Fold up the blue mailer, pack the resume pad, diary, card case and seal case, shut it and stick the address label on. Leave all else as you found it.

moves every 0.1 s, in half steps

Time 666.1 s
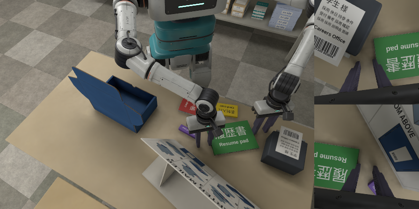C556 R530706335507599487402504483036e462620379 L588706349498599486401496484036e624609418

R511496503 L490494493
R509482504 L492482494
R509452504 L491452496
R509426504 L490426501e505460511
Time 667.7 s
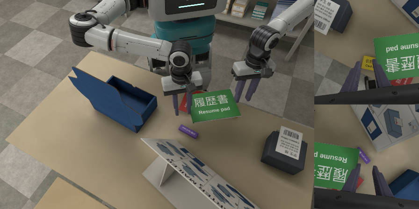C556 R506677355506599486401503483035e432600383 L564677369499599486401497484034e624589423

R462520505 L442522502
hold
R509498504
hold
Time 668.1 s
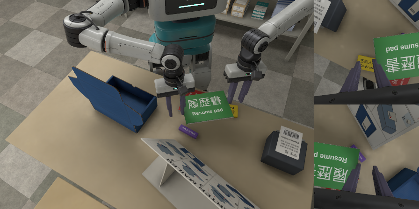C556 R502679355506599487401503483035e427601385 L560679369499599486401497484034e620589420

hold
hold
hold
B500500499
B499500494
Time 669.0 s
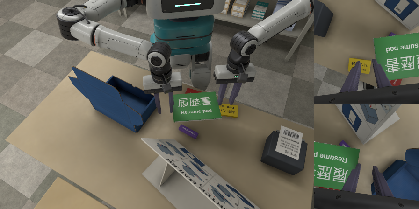C556 R489679359504599486400503493035e419601394 L548679367497599486400496494034e614589413

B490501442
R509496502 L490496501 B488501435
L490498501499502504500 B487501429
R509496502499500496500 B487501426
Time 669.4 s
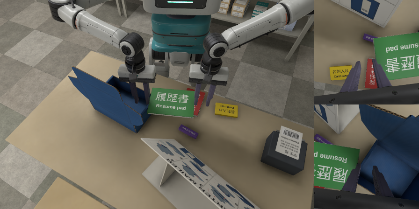C556 R468679370502599486401503511035e404601419 L527679367495599487401496512034e599589399

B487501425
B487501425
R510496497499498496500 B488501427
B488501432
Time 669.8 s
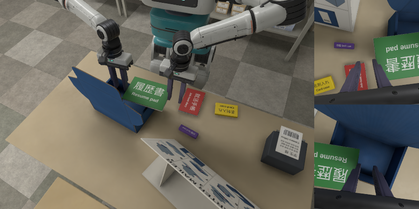C556 R443679389498599486406503534035e393601452 L501679372492599489406496535034e578590387

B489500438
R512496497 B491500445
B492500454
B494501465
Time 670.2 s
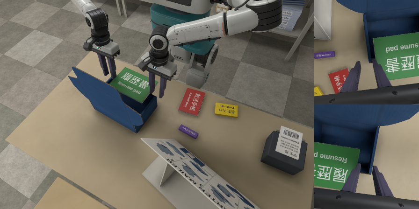C556 R428679408496599486414504551035e389602477 L481679381490599490415496552034e561590381

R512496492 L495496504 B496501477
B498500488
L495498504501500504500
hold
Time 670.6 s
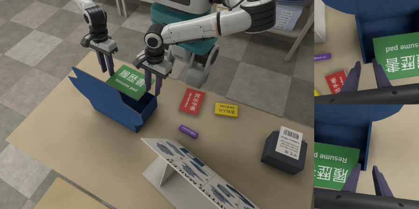C556 R426679411495599486416503554035e389601483 L478679383490599491416497554034e556590380

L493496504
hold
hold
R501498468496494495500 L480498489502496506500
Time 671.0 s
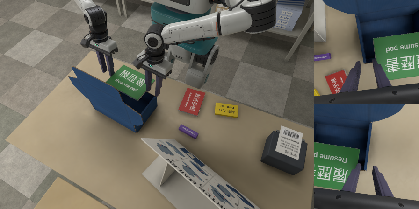C556 R425679410495599486415503553035e389601483 L478679382490599491416496554034e556589380

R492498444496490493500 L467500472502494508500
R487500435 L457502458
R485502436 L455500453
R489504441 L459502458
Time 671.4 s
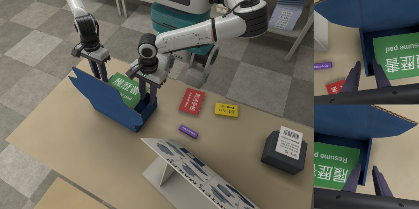C556 R419680398497599486414504551034e392604477 L472680372489599491414496552034e552593379

R493506448 L463506465
R503504466 L472504483500500506500
L481498499
hold
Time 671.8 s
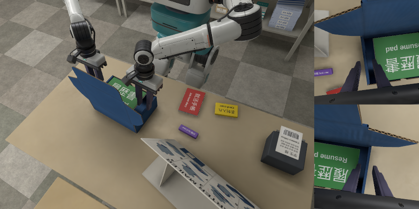C556 R417681394497599486414504551034e394606474 L469681367490599490414496551034e549595379

hold
hold
R512522492497496497500 L489524505501500504500
R508552493498496499500 L493554504501500502500
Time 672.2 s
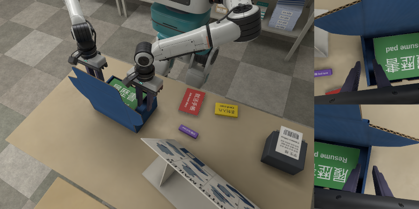C556 R416685394496599486414504550035e394607474 L470685367490599490414497551034e549596379

R508572493 L493572504e486528496
R508574493 L493574504
R509568495 L493568506499500504500
R509556495 L493556506
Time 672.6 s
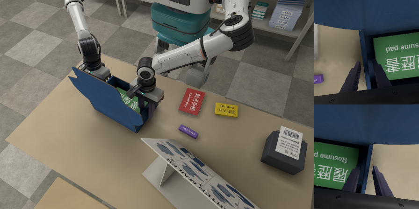C556 R416701394496599486414504550035e395615472 L470701367490599490414497551035e545603378

R509538495 L493538504
R508520493 L493520504
R501508498 L498508501
R496502501 L505502496
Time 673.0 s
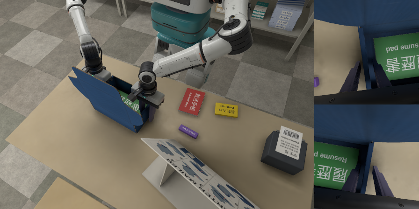C556 R416705394497599485413504550036e395618472 L470705367489599490414496551035e545606378

R495494504 L507494496
R496484501 L505486496
R498486499 L502488499
hold
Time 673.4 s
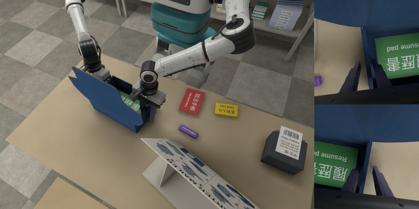C556 R416703394497599485413505549036e394617473 L471703366488599490414495551035e547605377

L500500500
hold
R500492500 L500494500
R500464500 L500464500
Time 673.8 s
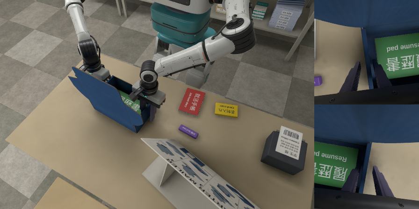C556 R415702394497599485413505549036e394616473 L471702366489599490414495551035e547605377

R500432500e497460505 L500432500
R501418502 L500416500
R499418504502500499524 L505420503502498499540
R490428515504500499500 L524438512503496497540e525460507
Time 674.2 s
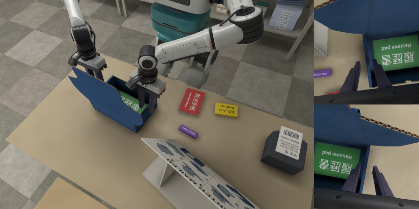C556 R415684395498599485413505549036e393608475 L472685367488599490414495550035e551597378

R482440530508502498500 L550458521505494494540
R473454550510502499500 L574474531505494494540
R468468561510500499500 L589484534505492494540
R467484564510502497500 L587496535505492494540
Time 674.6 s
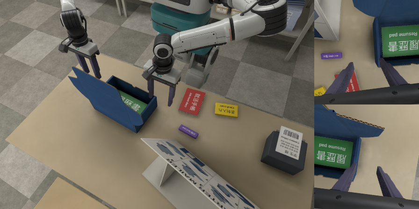C556 R410675404498600491414503550060e390603482 L486679373492599492411496546076e564592379

R466496562512502497500 L581506535505492494540
R464500563512502499500 L578516533507492494500
R466500562510502499500 L578522531507492494500e557508510
R478500540 L580532531505492494500e558512512
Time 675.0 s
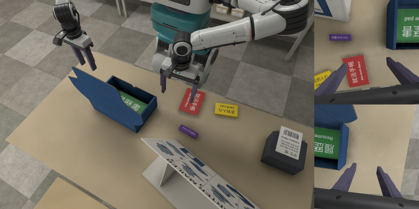C556 R402675419500600499415501552060e385603493 L506683381496600496408498540116e579593381

L578540531505492494500e558524512
R500502500 L578550531507492494500e562546511
L574554531507494494500e562556513
L545534520503496495500e536538508
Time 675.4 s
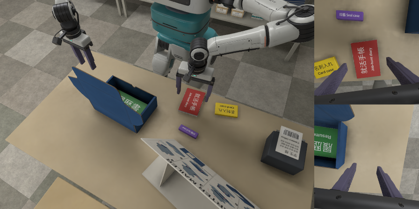C556 R401675420500600499415500552060e385603494 L522694387500600500406500535116e593602384

Le509510502
L500500500
R500500500 L499500498500500500500
hold
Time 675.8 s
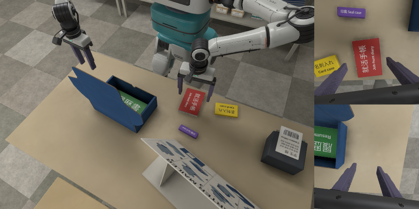C556 R401675420500600499415500552060e385603494 L523694387500600499406501535116e594603385

L500500500
hold
L496520501
L492552500502504499500
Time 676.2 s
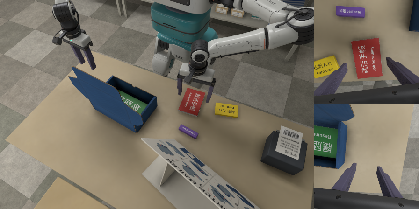C556 R401675420500600499415500552060e385603494 L522696388500600499406501535116e593604384

L491562498
L496548499e493526492
L500526500e506524498
L502510499
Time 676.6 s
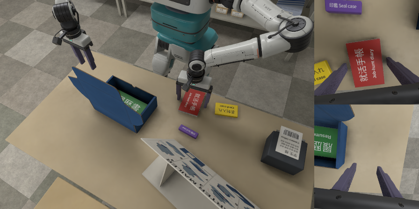C556 R401675420500600499415500552060e385603494 L521706388501600500407500536116e590609382

hold
hold
L500500500500500500468
hold
hold
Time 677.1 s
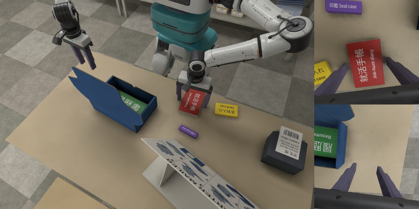C556 R401675420500600499415500552060e385603494 L521706387500600500407500536103e590610382

hold
hold
hold
hold
L500500500500500500494
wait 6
L496458501500502500500
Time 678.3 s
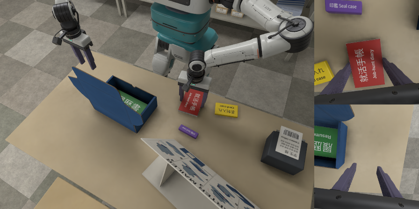C556 R401675420500600499415500552060e385603494 L521706387500600500407500536089e590610382

L492418502500504500500
L485412504500504500500
L477428507500504500500
L457442510500504500500
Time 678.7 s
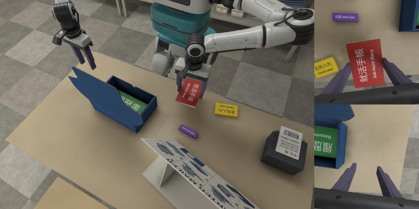C556 R401675420500600499415500552060e385603494 L518689388500600500408500539089e591604383

L436454517500504500500e436464481
L416466520500504500500e410466478
L403476518500504500500e398476480
L400488513500506500500e394488485
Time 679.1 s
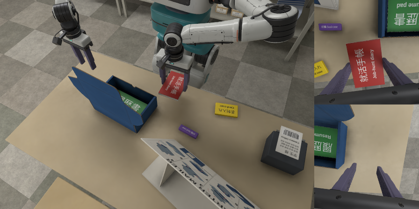C556 R401675420500600499415500552060e385603494 L498681393501600500409501542089e572597379

L398496507501506502500e400494492
L396500499501504504500e404500499
L395500489499504502500e404504505
L394500481499506502500e405510511
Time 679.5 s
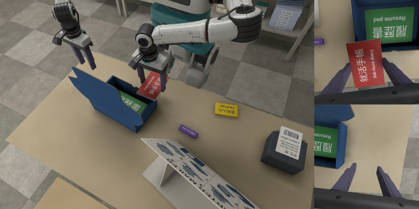C556 R401675420500600499415500552060e385603494 L475681392501600500411501546089e549597379

L395500476499506502500e409514516
L398500471499504502500e412516521
L400500463499504502500e412518528
L401500454499506502500
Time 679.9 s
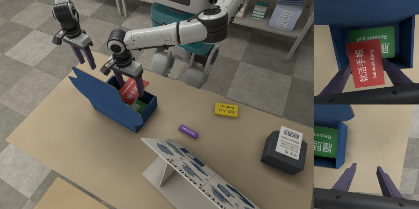C556 R401675420500600499415500552060e385603494 L455681387501600501413500549089e528600384

L411500451
L447500468496502501500
L483500486
L500498494499502502500
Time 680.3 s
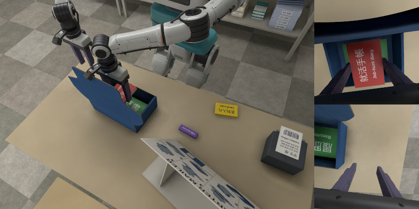C556 R401675420500600499415500552060e385603494 L442681381501600500414501551089e516604390

hold
L501500498500500500500
L499508498
L501542498
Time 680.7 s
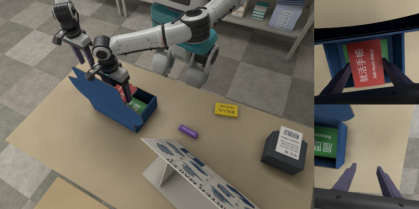C556 R401675420500600499415500552060e385603494 L442683380500600500414500551089e516605389

L504580499
L502592499
L500580500
L500552500
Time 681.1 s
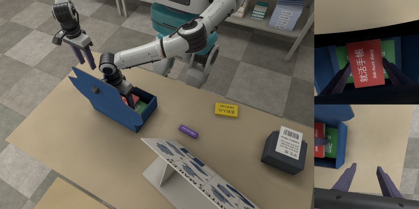C556 R401675420500600499415500552060e385603494 L443699380500600500414500551089e515614390

L502528499498500501515
L500510500
hold
L500500500
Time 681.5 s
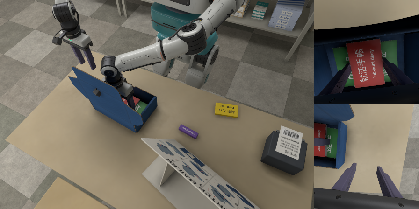C556 R401675420500600499415500552060e385603494 L443703380500600500414500551102e515616390

hold
hold
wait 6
L501454498
L503408497
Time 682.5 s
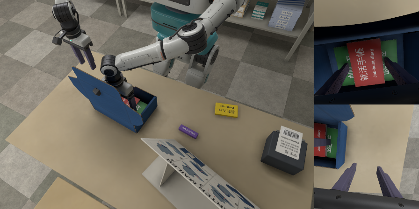C556 R401675420500600499415500552060e385603494 L443699380500600500414500551104e516614389

L514396492
L528416488502500499520
L541448484502498499500
L552478487502496499500
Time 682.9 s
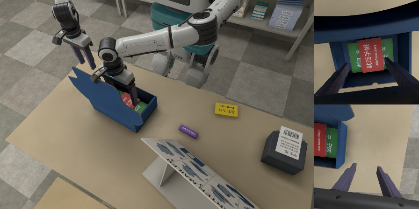C556 R401675420500600499415501552060e385603494 L449681377500600500414500551115e523604386

L567492493500492500500e563478473
L579496498499492498500e576474476
L588496503501494498500
L593496506502492499500
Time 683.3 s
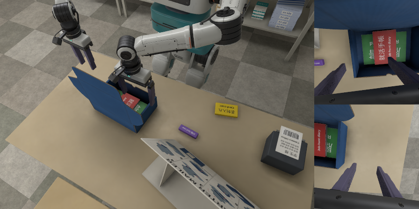C556 R401675420500600499415501552060e385603494 L463680376500600499411500546124e540599380

L593498504502492499500
L590500503501494498500
L588502501501492498500
L585502500501492498500
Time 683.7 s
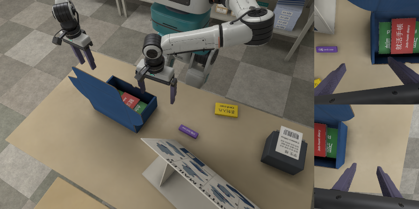C556 R401675420500600499415501552060e385603494 L485680377500600500409500541124e560598378

L585504498501492498500
L585508498500492500500e582500511
L585510498500492500500
L584510501501492498500
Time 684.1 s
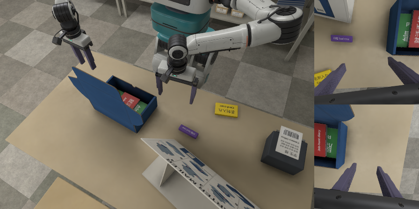C556 R401675420500600499415501552060e385603494 L504681377499600500406499535124e579599380

L585512500501492498500
L587514498499492498500
L587518499499492498500
L587520499502492499500
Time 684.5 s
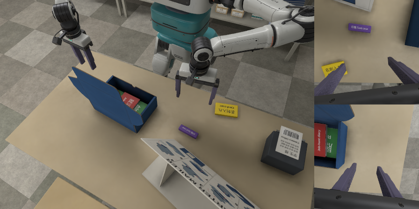C556 R401675420500600499415501552060e385603494 L523684377500600499404500529124e597604386

L587520499502492499500
L589522499499492498500
L589524499499492498500
L589526499501492498500
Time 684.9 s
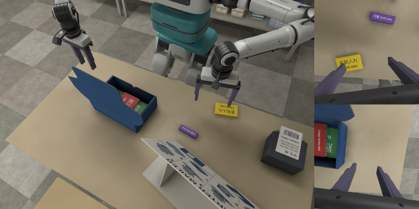C556 R401675420500600499415501552060e385603494 L543689376499600500403499523124e615612399

L590528501501492498500
L585528500499492498500
L552516499
L516504499
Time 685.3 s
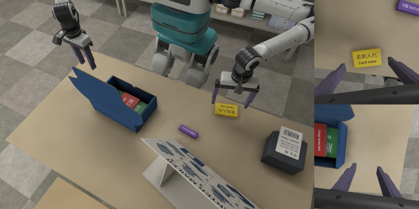C556 R401675420500600499415501552060e385603494 L559694376500600500402500518124e625618412

hold
hold
L494534495500502500500
L491564492
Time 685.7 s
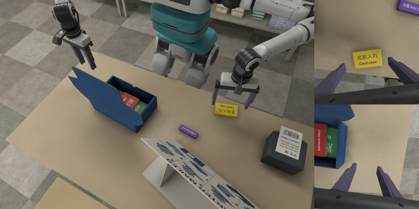C556 R401675420500600499415500552060e385603494 L559697376500600500402500519124e624617411

L494558495500502500500
L498536499
L500516500
hold
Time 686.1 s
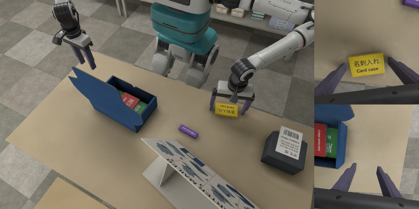C556 R401675420500600499415500552060e385603494 L559706375500600500402500520124e622617408

hold
L500500500500500500469
hold
hold
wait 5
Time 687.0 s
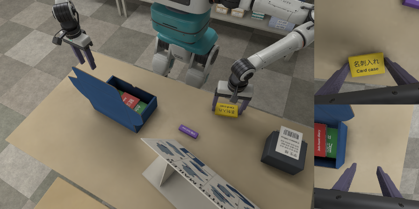C556 R401675420500600499415500552060e385603494 L559706375500600500402500520097e622617408

hold
hold
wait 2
L500472500
L496442501
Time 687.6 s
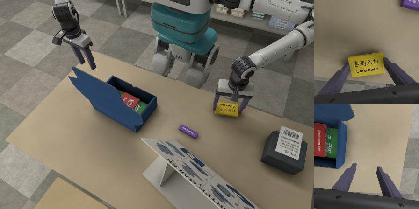C556 R401675420500600499415500552060e385603494 L559702375500600500402500520097e623617409

L475434501500502500500
L451438502500506500500
L425446501500508500500
L409456504502508499500
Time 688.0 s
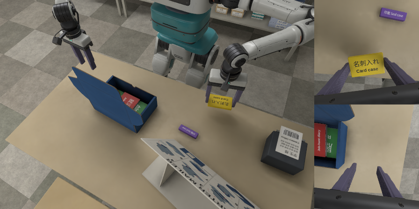C556 R401675420500600499415500552060e385603494 L546689376500600500403500524097e618614403

L407466502502508499500e432462432
L411474503501508502500e427460442
L413480502499508502500e432468451
L414482504501508502500
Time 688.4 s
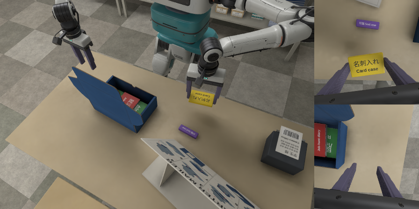C556 R401675420500600499415500552060e385603494 L529684376501600500404501529097e602606389

L409484504501508502500
L407488502500508500500
L407492504500506500500
L405494503499506502500
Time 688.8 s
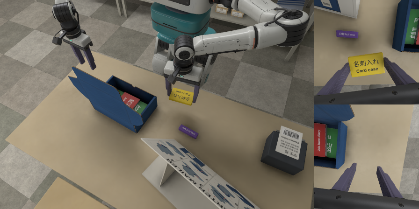C556 R401675420500600499415500552060e385603494 L508681377501600500406501534097e582602380

L403498503499508502500e407488481
L401498504499510502500e402492487
L401498504501510502500e402496493
L401500504501508502500
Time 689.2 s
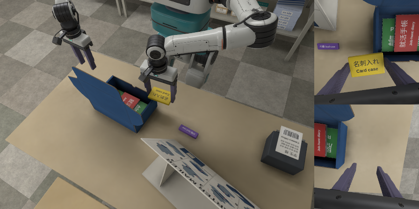C556 R401675420500600499415500552060e385603494 L484681378501600501409501541097e560600377

L397500503499508502500
L395500504499508502500
L394500502498510501500
L392500502498510501500
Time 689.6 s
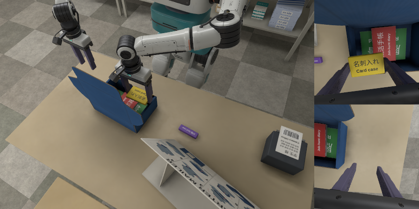C556 R401675420500600499415500552060e385603494 L460681379501600501412501547097e537602380

L390500503499508502500
L396500501499508502500
L437498500
L479500500
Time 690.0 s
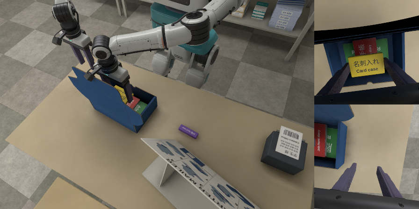C556 R401675420500600499415500552060e385603494 L443681380501600501414501551097e517606389

L501500496
hold
hold
hold
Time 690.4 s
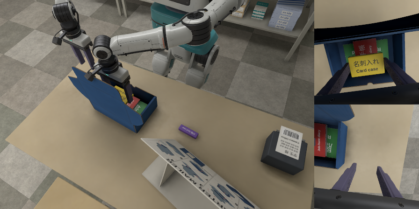C556 R401675420500600499415500552060e385603494 L443681380500600500414500551097e517606389

L500536500
L500572500
L502580499
L500566500
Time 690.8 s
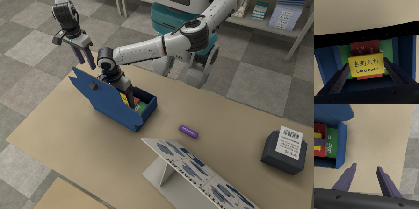C556 R401675420500600499415500552060e385603494 L443695380501600501414500551097e516613389

L500544500
L500524500498500501515
L500510500
L500504500
